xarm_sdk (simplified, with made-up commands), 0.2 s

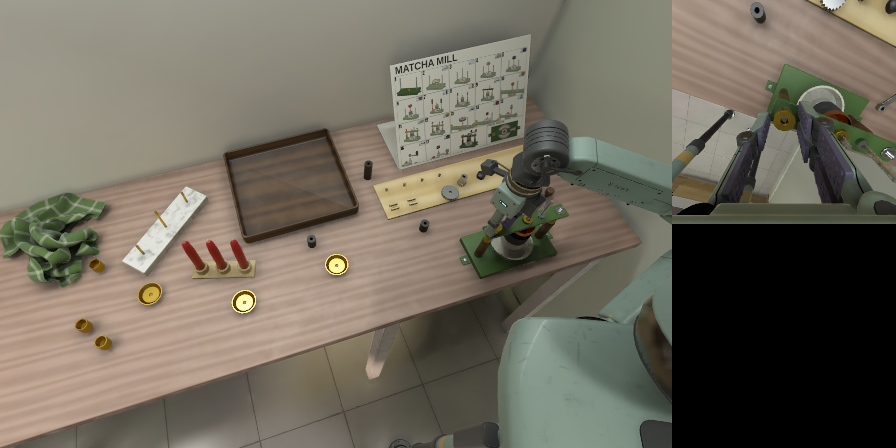R 528 94 164, 1 -1 -100, 74 -67 1, 32. Base. Camera 30 364 941, 50 8 -86, 14 -99 -1
arm.set_servo_cartesian([527.7, 94.1, 164.3, 179.5, 0.0, 47.6])
arm.set_gripper_position(229)
base.move(0.0, 0.0, 0.0)

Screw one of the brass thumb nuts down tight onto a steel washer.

arm.set_servo_cartesian([527.7, 94.0, 164.3, 180.0, 0.0, 75.7])
base.move(0.0, 0.1, 0.0)
